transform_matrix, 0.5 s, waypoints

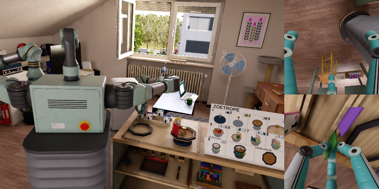R 512 -358 962, 0 0 -100, -93 37 0, 0, tips 0 -10 146, 6 4 146, -6 4 146. L 355 281 1161, 0 0 -100, 0 -100 0, 142, tips 0 82 147, 71 -41 147, -71 -41 147. Base. Camera -808 -203 1588, 93 -11 -34, -10 -99 6
right matrix: -0.369 -0.929 0.001 0.512 -0.929 0.369 -0.003 -0.358 0.003 -0.002 -1.000 0.962; gripper: 0.000; thumb: 0.000 -0.010 0.146; index: 0.006 0.004 0.146; middle: -0.006 0.004 0.146
left matrix: 1.000 0.000 -0.002 0.355 0.000 -1.000 -0.001 0.281 -0.002 0.001 -1.000 1.161; gripper: 0.142; thumb: 0.000 0.082 0.147; index: 0.071 -0.041 0.147; middle: -0.071 -0.041 0.147
base: 0.000 0.000 0.000

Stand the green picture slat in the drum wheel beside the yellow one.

right matrix: -0.369 -0.929 0.000 0.505 -0.929 0.369 0.005 -0.369 -0.005 0.002 -1.000 1.040; thumb: 0.000 0.003 0.140; index: -0.006 -0.007 0.137; middle: 0.006 -0.006 0.137
left matrix: 1.000 0.000 -0.003 0.355 0.000 -1.000 -0.001 0.281 -0.003 0.001 -1.000 1.161
